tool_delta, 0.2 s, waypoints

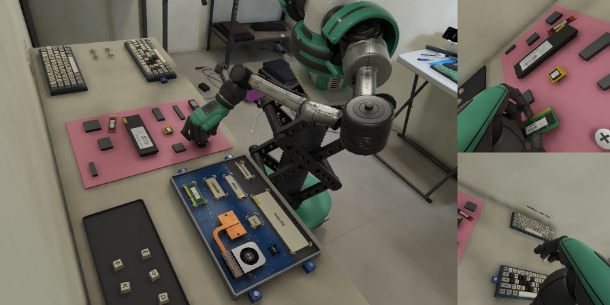R -89 330 1023, 0 100 0, -99 0 -16, 96, tips 15 -12 123, 21 106 124, 4 106 125, -13 107 122, -28 104 102. L -2 602 698, 0 100 0, 87 0 49, 13, tips 17 -27 106, 17 -66 108, 6 -43 68, -10 -41 61, -21 -40 55. Base. Camera 620, 9 67 73, 99 -14 0

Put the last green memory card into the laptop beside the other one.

R500500500 L500500482500500500487t500496499i501507498m500499498r499499498l500500499 B500500500
